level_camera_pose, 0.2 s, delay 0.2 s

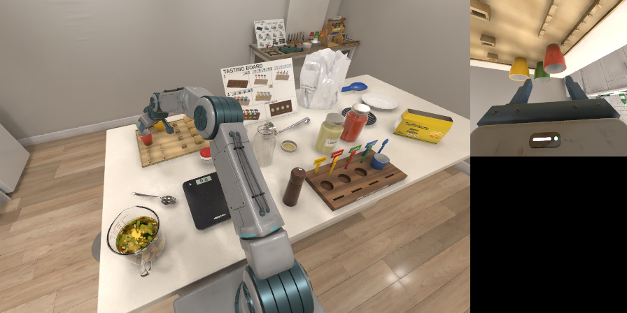R -388 525 748, -57 72 40, -57 1 -82, 69. Base. Head -24 44. Camera 643, 0 69 72, 100 0 0
R403631437443572540443501418069 B500500500 E500500

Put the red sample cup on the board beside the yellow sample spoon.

R394637438443571541443501418069
